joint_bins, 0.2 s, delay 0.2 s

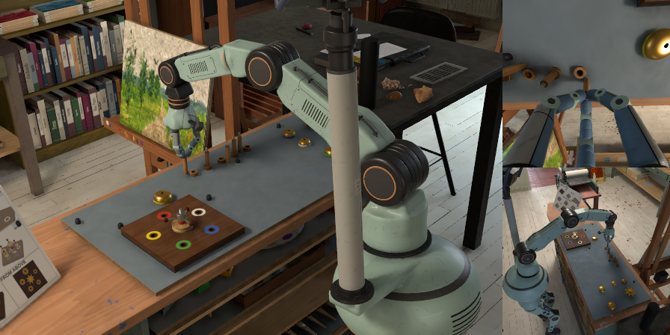R joints -7 51 54 -1 69 -51, 652 77 985, 1 -1 -100, 53 85 0, 2, tips 0 -9 146, 8 4 146, -8 4 147. Torso joints 302. Base. Camera -737 1057 1877, 65 -58 -49, -68 -73 -3

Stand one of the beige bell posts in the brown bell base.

124 117 142 128 125 132 0 128 128 128 128 128 128 128 128 128 128 128 128 128
